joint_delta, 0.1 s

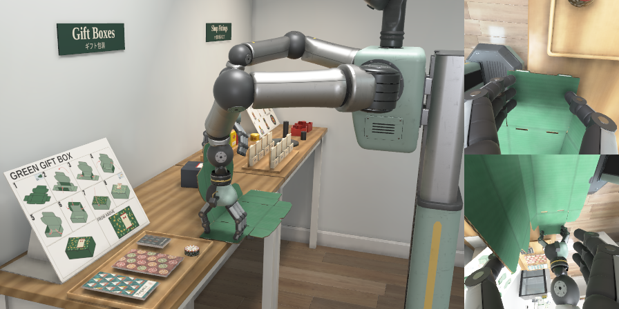R joints 104 20 -102 93 -61 21 -11, 535 39 1007, -5 38 -93, -100 0 5, 105, tips 0 -62 145, 23 60 146, 0 61 146, -23 61 147. L joints 93 36 -121 103 -62 -2 -24, 477 200 801, -4 0 -100, 100 0 -4, 80, tips 0 48 144, 23 -50 146, 0 -50 146, -23 -50 146. Torso joints 734. Base. Camera -15 1545 1408, 32 -91 -25, -94 -33 2

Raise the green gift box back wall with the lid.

R509517522615484469586498t500502500i500501500m500500500r500500500 L492490498480498516494504t500505500i500499500m500500500r500501500 T499 B500500500
